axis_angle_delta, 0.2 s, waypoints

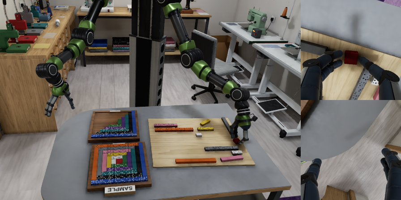R 685 -98 97, 20 2 -98, 96 -22 19, 126, tips 0 -75 146, 12 74 147, -12 74 147. L 369 782 32, 0 0 -100, 73 68 0, 35, tips 0 26 146, 12 -26 147, -12 -26 147. Base. Camera 1437 773 828, -77 -36 -52, -45 89 4

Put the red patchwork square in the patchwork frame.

right position: 0.0 0.0 0.0
left position: 0.0 0.0 -0.4; rotation: 0.70 -0.71 0.10 0.1; gripper: 3.5; thumb: 0.0 0.0 0.0; index: 0.0 0.0 0.0; middle: 0.0 0.0 0.0
base: 0.0 0.0 0.0
